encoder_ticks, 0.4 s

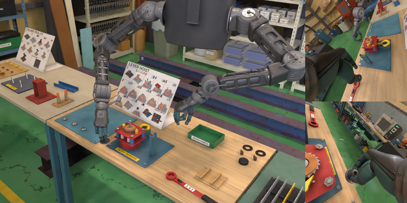R joints 11 55 -44 96 38 -33 20, 482 -306 81, 0 1 -100, 94 34 0, 18, tips 15 29 125, 24 61 125, 6 61 126, -10 43 56. L joints 59 50 -90 117 57 -42 6, 410 64 214, 0 0 -100, -41 91 0, 12, tips 16 -28 124, 15 -66 126, 6 -44 74, -10 -40 66. Torso joints 607. Base. Camera 1581 371 947, -83 -32 -46, -37 93 2
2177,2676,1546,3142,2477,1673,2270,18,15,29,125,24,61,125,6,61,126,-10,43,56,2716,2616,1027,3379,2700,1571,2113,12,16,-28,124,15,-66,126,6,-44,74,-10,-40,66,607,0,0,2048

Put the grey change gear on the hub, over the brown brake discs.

2054,2680,1658,3403,2233,1415,2613,2,16,48,118,22,53,122,6,51,121,-10,42,56,2716,2615,1027,3378,2700,1571,2113,12,15,-28,124,15,-66,126,6,-44,74,-10,-40,66,608,0,0,2048
